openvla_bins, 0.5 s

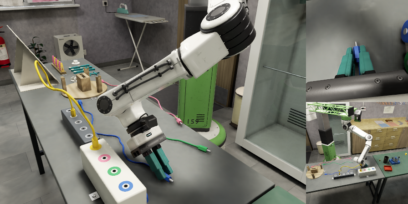R 30 191 671, 50 86 -15, -72 30 -63, 16. Base. Camera 1300, 0 -90 -43

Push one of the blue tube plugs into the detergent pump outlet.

128 116 120 130 103 143 1 128 128 128
